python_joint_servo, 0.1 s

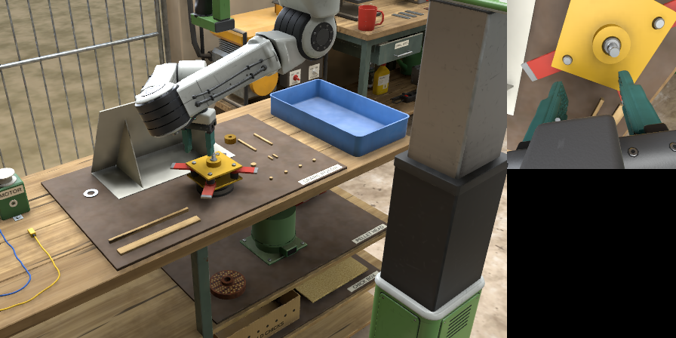R joints -88 74 107 122 -68 -83 19, 620 122 150, 1 -2 -100, -84 -55 0, 58. Torso joints 582. Base. Camera -596 873 903, 68 -53 -50, -62 -79 -1
arm.servo_j([-1.529, 1.291, 1.875, 2.134, -1.180, -1.456, 0.327])
arm.gripper.move(0.058)
torso.move(0.582)
base.move(0.000, 0.000, 0.000)

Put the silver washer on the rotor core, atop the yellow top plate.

arm.servo_j([-1.609, 1.322, 1.868, 2.012, -1.241, -1.387, 0.564])
